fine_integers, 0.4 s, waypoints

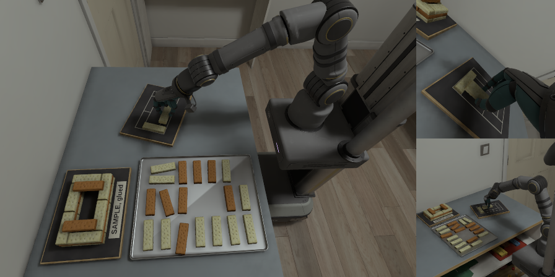R 574 46 64, 3 -1 -100, 96 -26 3, 10, tips 13 24 104, 13 56 105, 6 38 53. Base. Camera 498 519 631, -8 -55 -83, -100 6 6
57413,4626,6379,24774,18892,346,1044,1278,2369,10413,1280,5577,10490,578,3769,5279,0,0,0

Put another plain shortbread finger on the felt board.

57534,3217,4979,24863,18756,327,0,1370,3248,10204,1378,4818,10311,577,3671,5402,-8,6,0
